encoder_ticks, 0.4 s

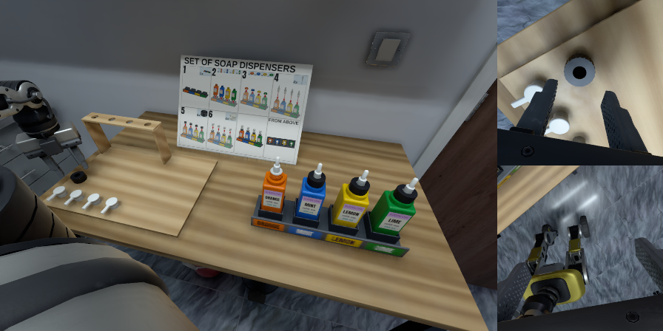R joints 149 47 -101 101 136 -113 59, 309 -211 444, 0 0 -100, 0 -100 0, 110. L joints 89 110 -104 70 -84 76 -149, 164 704 63, 0 -1 -100, 95 -31 0, 47. Torso joints 480. Base. Head 37 42. Camera 107 51 470, 59 45 -67, 60 -80 0
3739,2586,894,3196,3599,761,2724,110,3062,3301,861,2846,1091,2916,357,47,480,0,0,2048,2469,2527

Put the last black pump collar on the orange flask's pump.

3739,2586,894,3197,3599,761,2725,110,3061,3294,850,2812,1100,2902,347,47,480,0,0,2048,2467,2526
